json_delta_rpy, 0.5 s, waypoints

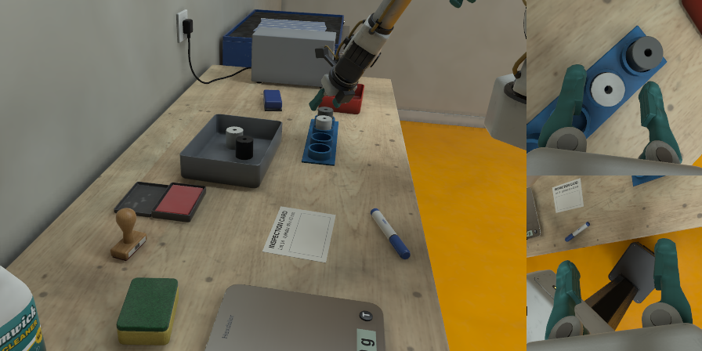R 351 -3 364, 19 54 -82, 73 -63 -25, 72. L 611 82 88, 59 -10 -80, -17 -99 -1, 52. Camera -224 880 484, 71 -52 -47, -58 -82 4

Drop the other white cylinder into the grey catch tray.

{"right": {"position": {"x": -0.1, "y": 0.2, "z": 0.0}, "rotation": {"roll": 0.0, "pitch": -0.1, "yaw": 0.0}}, "left": {"position": {"x": 1.7, "y": 0.9, "z": -31.1}}}
